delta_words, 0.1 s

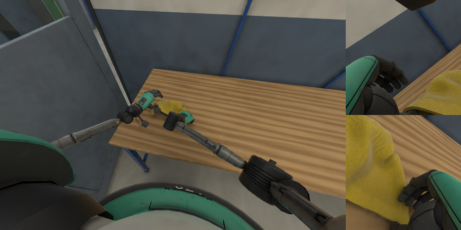R 52 568 373, 6 99 8, 58 -10 80, 34, tips 15 23 124, 21 71 125, 4 72 125, -12 72 122, -28 74 109. L -89 492 482, 44 68 58, -41 73 -55, 44, tips 15 -17 124, 21 -76 125, 4 -77 125, -12 -77 122, -28 -79 109. Base. Head 12 50. Camera 585, -1 79 61, 100 1 0

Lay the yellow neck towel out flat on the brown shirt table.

R down 3 tipaway 0 open 1t501499501i500498500m500497500r500497500l500496500 L right 0 close 3t500497500i500502500m500502500r500503500l500502500 B500500500
